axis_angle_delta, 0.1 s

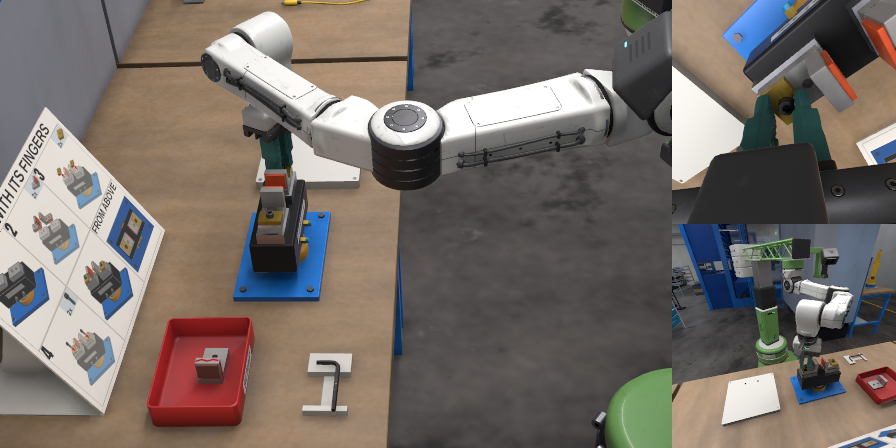R 795 -360 151, 0 0 -100, 82 58 0, 18. Base. Camera 1137 989 1117, -24 -75 -62, -93 36 -8

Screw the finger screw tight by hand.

position: 0.0 0.0 0.1; rotation: 0.00 0.00 1.00 12.0
base: 0.0 0.0 0.0
